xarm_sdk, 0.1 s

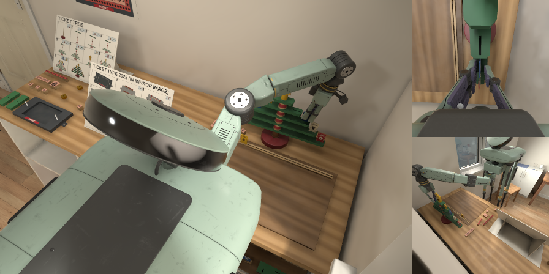R 821 -179 187, 0 18 -98, 100 4 0, 16. Base. Camera -133 -242 986, 60 33 -73, 48 -88 0
arm.set_servo_cartesian([821.4, -178.7, 187.1, 179.8, -10.1, 92.4])
arm.set_gripper_position(113)
base.move(0.0, 0.0, 0.0)

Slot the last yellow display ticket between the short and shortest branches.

arm.set_servo_cartesian([821.4, -178.7, 202.1, 179.7, -8.2, 92.4])
base.move(-0.1, 0.1, 0.0)
